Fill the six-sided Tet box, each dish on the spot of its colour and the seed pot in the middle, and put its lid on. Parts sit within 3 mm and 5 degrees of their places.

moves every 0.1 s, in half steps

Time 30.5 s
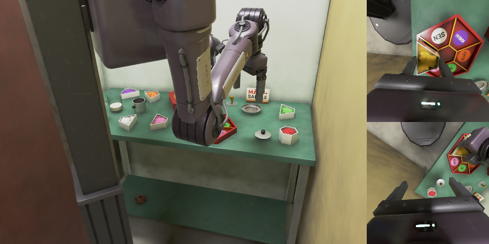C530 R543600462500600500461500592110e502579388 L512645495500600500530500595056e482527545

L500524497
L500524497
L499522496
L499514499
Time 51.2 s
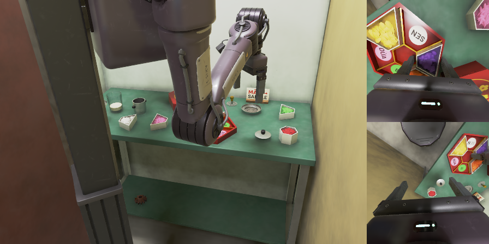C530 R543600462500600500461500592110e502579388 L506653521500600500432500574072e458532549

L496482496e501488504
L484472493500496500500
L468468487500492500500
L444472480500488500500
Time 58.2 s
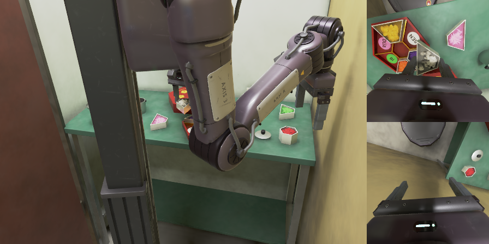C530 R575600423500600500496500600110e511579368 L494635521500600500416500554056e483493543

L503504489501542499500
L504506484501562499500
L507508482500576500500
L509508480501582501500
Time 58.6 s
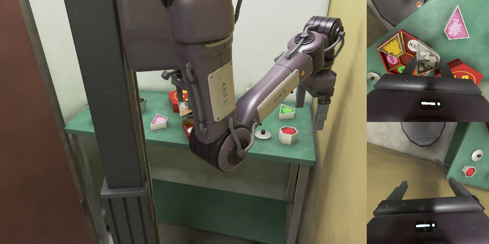C530 R575600423500600500496500600110e511579368 L495637518500600500446500584056e486496544

L507508479501586501500
L507508479500588500500
L507508479500588500500
L509508480500588500500
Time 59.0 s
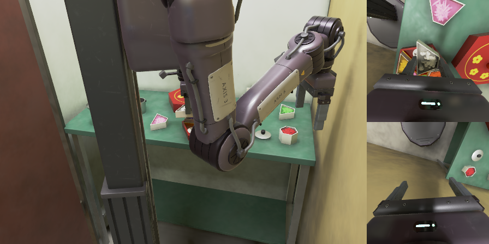C530 R575600423500600500496500600110e511579368 L497639514500600500510500600056e489499544

L507508479500588500500
L509508480501588499500
L509508480500586500500
L509508480500586500500
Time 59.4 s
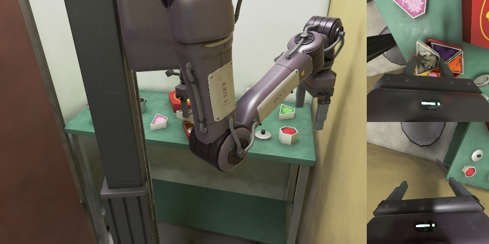C530 R575600423500600500496500600110e511579368 L499641510500600500569500572056e491503545

L507508482500580500500
L506506483500568500500
L504504487500550500500
L501502490500532500500
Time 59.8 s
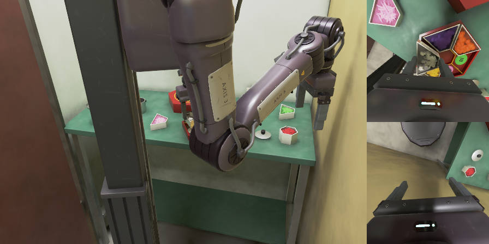C530 R575600423500600500496500600110e511579368 L501643507500600500596500529056e493507545

L500500494500516500500
hold
L499498499
hold
L499500499
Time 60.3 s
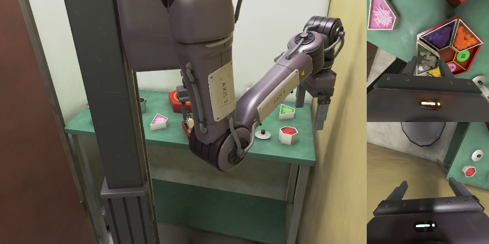C530 R575600423500600500496500600110e511579368 L501643507500600500597500522056e493507545

L497506497
L499516496
L499522496
L499526499
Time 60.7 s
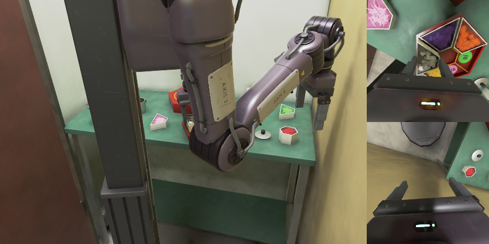C530 R575600423500600500496500600110e511579368 L502648506500600500597500522056e494511545

L497524497
L497520497
L497514500
L499510499
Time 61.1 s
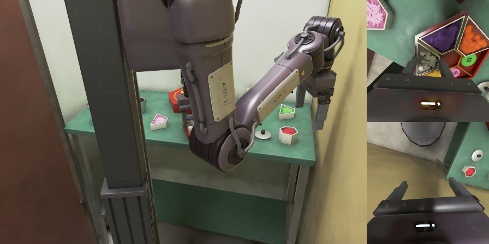C530 R575600423500600500496500600110e511579368 L501652506500600500597500522056e496515544

L499506499
L499504499
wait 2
L499502499500500500516
hold
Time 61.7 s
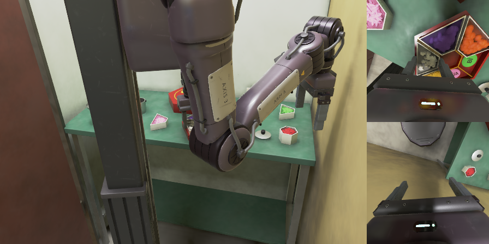C530 R575600423500600500496500600110e511579368 L502653506500600500597500522056e496516544

hold
hold
hold
L497498497
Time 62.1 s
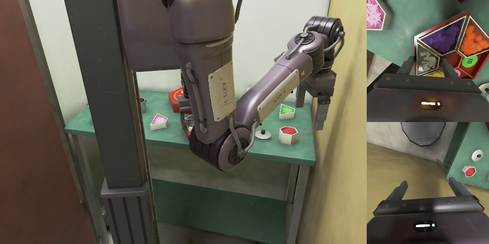C530 R575600423500600500496500600110e511579368 L502653507500600500597500522072e496517544

L497492497
L497482497
L494468500501502499500
L490456504501504499500
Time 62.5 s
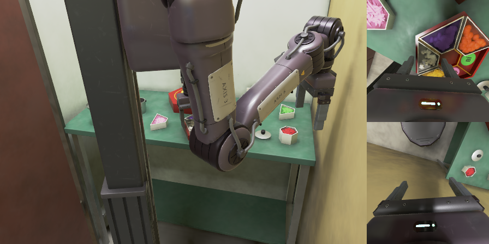C530 R575600423500600500496500600110e511579368 L501650507500600500598500522072e495513545

L476452510500510500500
L457458517500516500500
L438472525500522500500
L422488535500528500500e484474498
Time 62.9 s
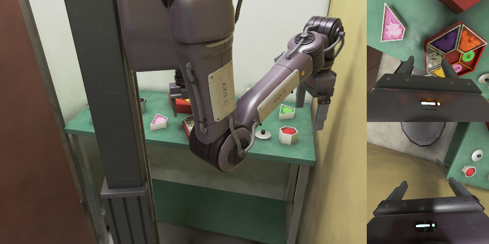C530 R575600423500600500496500600110e511579368 L493641510500600500599500511072e491503545

L415500539500532500500e487490498
L415510539499532499500
L421518536500530500500
L435522528500524500500
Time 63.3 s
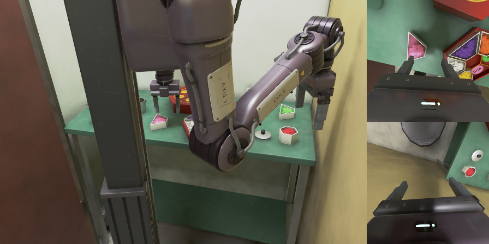C530 R575600423500600500496500600110e511579368 L475643519500600500599500487072e490504545

L453522518500516500500
L472518511500510500500
L487512504
L494504500
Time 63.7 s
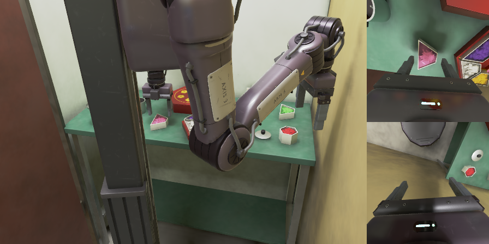C530 R575600423500600500496500600110e511579368 L468647522500600499598500478072e491509545

hold
hold
hold
L500516497501502499500
L500534497
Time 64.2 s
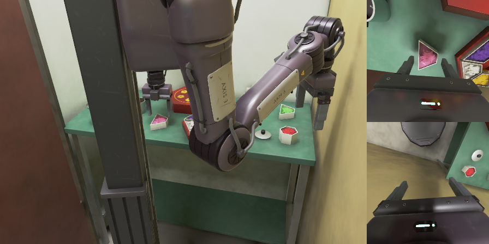C530 R575600423500600500496500600110e511579368 L468649522500600500598500478072e492511545

L499534496
L499526499
L499514499
hold
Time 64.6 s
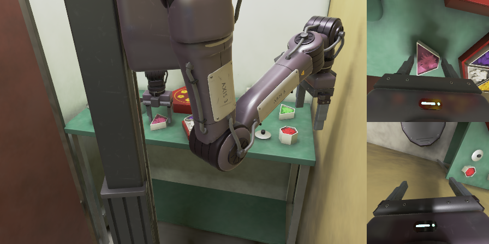C530 R575600423500600500496500600110e511579368 L468655522501600500597499478072e493518544

hold
L499498499501500501480
hold
hold
